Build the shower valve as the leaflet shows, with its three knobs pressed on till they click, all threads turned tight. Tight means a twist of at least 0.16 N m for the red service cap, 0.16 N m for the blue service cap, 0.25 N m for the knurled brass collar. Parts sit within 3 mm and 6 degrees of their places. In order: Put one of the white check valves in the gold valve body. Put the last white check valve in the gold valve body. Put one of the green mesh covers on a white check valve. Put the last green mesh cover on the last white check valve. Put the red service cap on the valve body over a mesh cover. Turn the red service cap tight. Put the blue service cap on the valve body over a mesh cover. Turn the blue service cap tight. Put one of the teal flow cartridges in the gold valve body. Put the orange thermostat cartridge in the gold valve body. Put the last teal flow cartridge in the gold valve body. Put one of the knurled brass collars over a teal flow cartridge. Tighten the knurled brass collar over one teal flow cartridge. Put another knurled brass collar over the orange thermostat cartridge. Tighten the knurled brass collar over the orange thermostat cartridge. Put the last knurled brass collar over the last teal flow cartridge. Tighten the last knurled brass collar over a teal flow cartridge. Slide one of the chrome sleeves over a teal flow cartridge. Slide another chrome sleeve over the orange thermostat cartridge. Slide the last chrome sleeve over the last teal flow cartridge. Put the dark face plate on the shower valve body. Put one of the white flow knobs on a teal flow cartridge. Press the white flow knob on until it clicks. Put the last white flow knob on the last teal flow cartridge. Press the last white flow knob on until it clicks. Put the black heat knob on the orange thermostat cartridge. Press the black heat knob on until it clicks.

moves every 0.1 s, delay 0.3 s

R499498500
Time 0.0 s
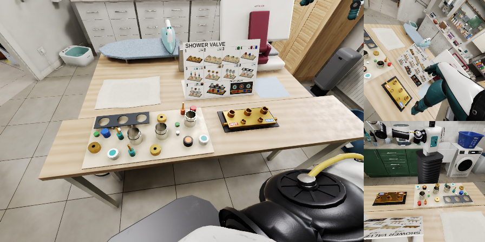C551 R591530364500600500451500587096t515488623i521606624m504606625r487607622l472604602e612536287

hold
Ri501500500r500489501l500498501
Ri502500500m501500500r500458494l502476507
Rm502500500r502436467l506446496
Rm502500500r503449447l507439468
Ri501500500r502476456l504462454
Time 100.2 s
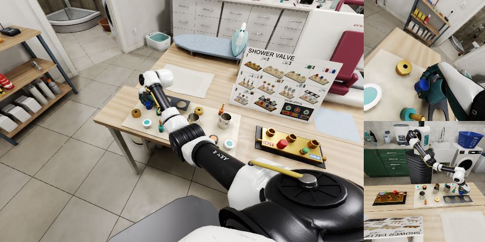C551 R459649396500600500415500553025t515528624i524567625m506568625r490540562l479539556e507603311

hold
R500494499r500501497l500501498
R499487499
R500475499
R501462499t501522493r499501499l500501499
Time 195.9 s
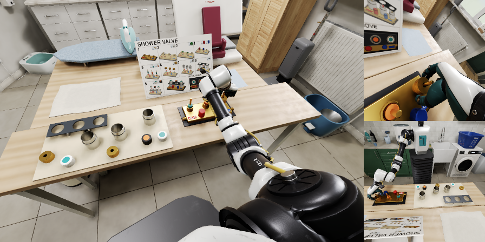C551 R557642403501600499553500585053t515513624i524581626m506580626r490540563l479539557e562614304

R500497499500449501500l500500501
R501497499500453502500
R501498500500455502500
R500498500500457501500t500505500i500495500m500494500
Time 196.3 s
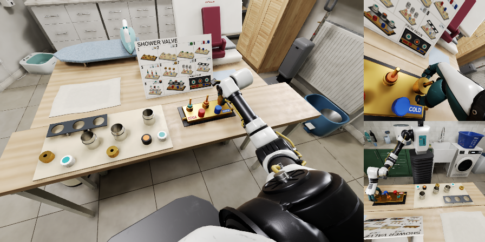C551 R556642403501600499479501598052t515513624i524581626m506580626r490540565l479539559e579605302

R500498500500457501500
R500497499500457500500t500505500i500495500m500494500
R499497499500467501500t500504500i500494500m500495500
R498497498500482500500t500504500m500499500
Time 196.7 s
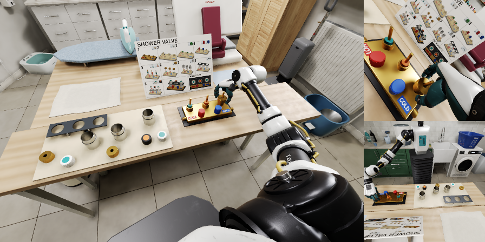C551 R556642403501600500428501569048t515515625i524578626m506577626r490540566l478539559e578598310

Rt500507499i500496499m500496498
Rt501522495i499492498m500490496r500500498l501501498
Rt501527493i499490497m500488496r500500497
R500497498501504500500l501501497
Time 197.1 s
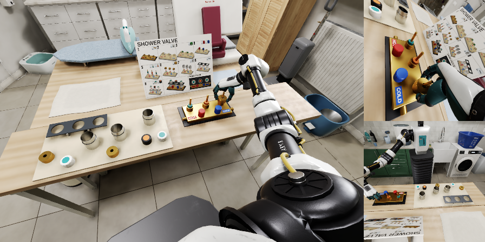C551 R557642403500600499407500538042t515517625i524573626m506574626r490540566l478539559e570593318

R500497498501518500500t501528493i498487497m500485496r500500497
R500497498500532500500t502526493m500486496r500500497l500500498
R499497498500541500500t502525494i498488498l500500498
R499498498500543500500t503524494m499487496r500500497l500500498
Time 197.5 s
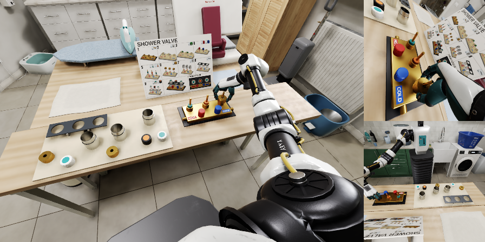C551 R557642403500600500409500541039t515520624i524573625m506573625r490541563l479540557e573595315

R499497498501545500500m499486496l500501498
R499498498501547500500t503519496i499491498m500489497r500501497l500501498
R499498498500549500500l500501498
R499498498500552500500r500501498l500501498
